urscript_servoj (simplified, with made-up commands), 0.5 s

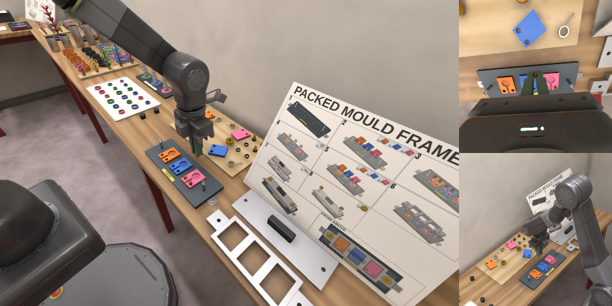R joints 10 37 99 0 43 -1, 476 -138 71, 0 0 -100, -14 -99 0, 8. Torso joints 437. Camera 193 -479 482, 57 44 -69, 63 -78 2
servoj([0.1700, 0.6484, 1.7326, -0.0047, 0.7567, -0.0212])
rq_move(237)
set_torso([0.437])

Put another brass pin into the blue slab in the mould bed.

servoj([0.1454, 0.5807, 1.9223, -0.0037, 0.6391, 0.0028])
rq_move(255)
